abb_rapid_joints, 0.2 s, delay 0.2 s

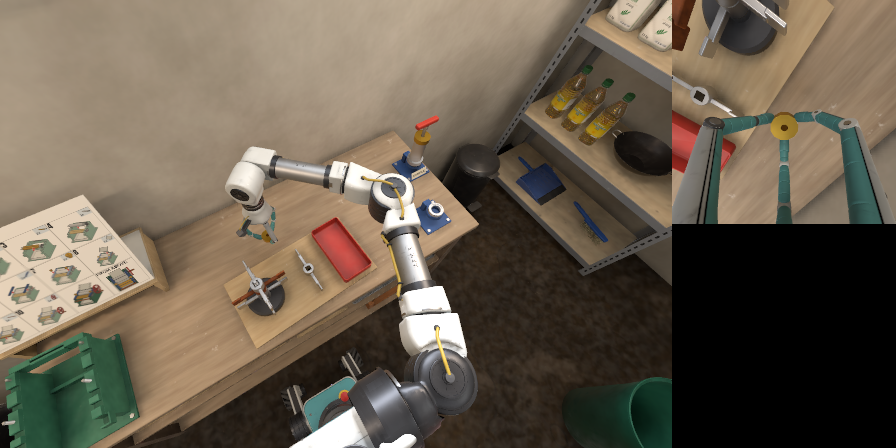R joints 97 25 -91 74 -89 90 -141, 628 -52 88, -1 0 -100, 99 17 -1, 35, tips 0 -23 199, 21 12 199, -20 12 199. Torso joints 266. Camera 133 -37 1001, 41 -22 -88, -48 -88 0
MoveAbsJ [96.6,25.3,-90.6,73.6,-89.5,89.7,-141.4], vmax, fine, tool0;
g_MoveTo 34.7;
Set_thumb [0.0,-23.5,198.5];
Set_index [21.1,11.8,199.3];
Set_middle [-20.2,12.3,199.0];
Set_torso [265.7];

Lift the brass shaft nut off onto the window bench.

MoveAbsJ [91.5,24.4,-92.4,69.0,-92.8,84.4,-137.8], vmax, fine, tool0;
g_MoveTo 20.1;
Set_thumb [0.0,-5.7,193.6];
Set_index [-4.2,-1.8,189.9];
Set_middle [4.2,-1.6,189.5];
